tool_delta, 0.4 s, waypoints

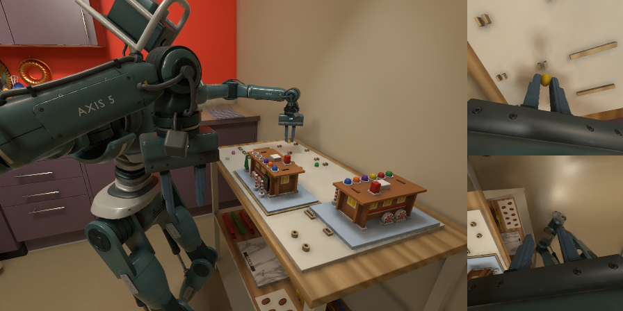R -83 223 339, 0 100 0, -91 0 -41, 40. L 266 360 1078, 1 100 0, -98 1 20, 16. Base. Camera 446, 0 38 92, 100 0 0

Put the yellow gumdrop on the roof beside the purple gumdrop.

R500500500 L635540456500501500496 B500500500
